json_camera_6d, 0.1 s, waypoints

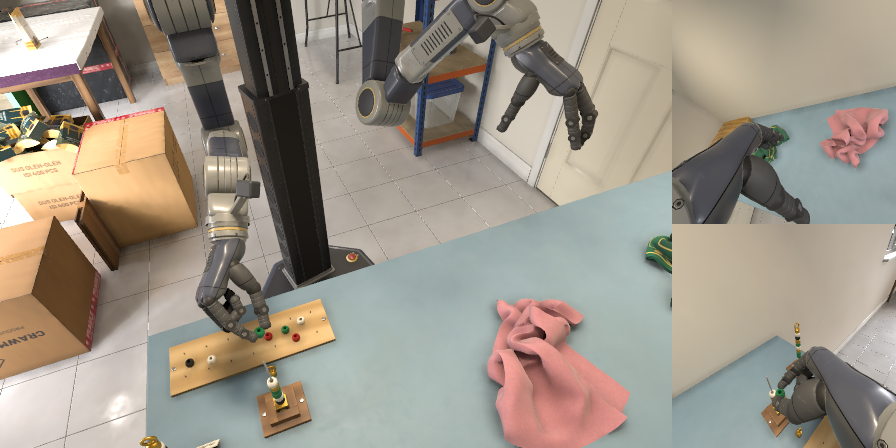R -118 153 579, 58 80 15, -65 56 -52, 3, tips 15 34 124, 16 59 126, 6 44 68, -10 41 61, -21 40 55. L 334 -150 647, 8 78 62, -77 -34 54, 96, tips 15 12 123, 21 -106 124, 4 -106 125, -13 -107 122, -28 -104 102. Base. Camera 1485, -8 -72 -69
{"right": {"position": [-0.118, 0.153, 0.579], "rotation": [0.501, -0.199, -0.842, -0.646, 0.562, -0.517], "gripper": 0.003, "thumb": [0.015, 0.034, 0.124], "index": [0.016, 0.059, 0.126], "middle": [0.006, 0.044, 0.068], "ring": [-0.010, 0.041, 0.061], "little": [-0.021, 0.040, 0.055]}, "left": {"position": [0.334, -0.150, 0.647], "rotation": [-0.631, 0.523, -0.573, -0.771, -0.343, 0.536], "gripper": 0.096, "thumb": [0.015, 0.012, 0.123], "index": [0.021, -0.106, 0.124], "middle": [0.004, -0.106, 0.125], "ring": [-0.013, -0.107, 0.122], "little": [-0.028, -0.104, 0.102]}, "base": [0.000, 0.000, 0.000]}

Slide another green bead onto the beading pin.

{"right": {"position": [-0.127, 0.166, 0.552], "rotation": [0.498, -0.197, -0.845, -0.653, 0.556, -0.515], "gripper": 0.000, "thumb": [0.015, 0.039, 0.123], "index": [0.016, 0.054, 0.124], "middle": [0.006, 0.044, 0.069], "ring": [-0.010, 0.040, 0.061], "little": [-0.021, 0.040, 0.056]}, "left": {"position": [0.334, -0.150, 0.647], "rotation": [-0.631, 0.523, -0.573, -0.771, -0.343, 0.537], "gripper": 0.096, "thumb": [0.015, 0.012, 0.123], "index": [0.021, -0.106, 0.124], "middle": [0.004, -0.106, 0.125], "ring": [-0.013, -0.107, 0.122], "little": [-0.028, -0.104, 0.102]}, "base": [0.000, 0.000, 0.001]}
